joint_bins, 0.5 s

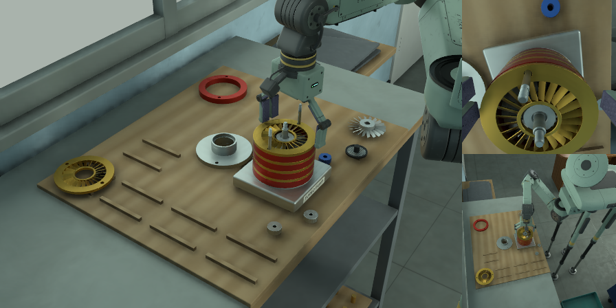R joints 65 109 -66 137 -60 92 -2, 511 52 120, 0 0 -100, -98 19 0, 120. Torso joints 620. Base. Camera 23 911 780, 48 -65 -59, -81 -59 -1

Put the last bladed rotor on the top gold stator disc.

132 140 164 101 159 155 118 170 128 128 128 128
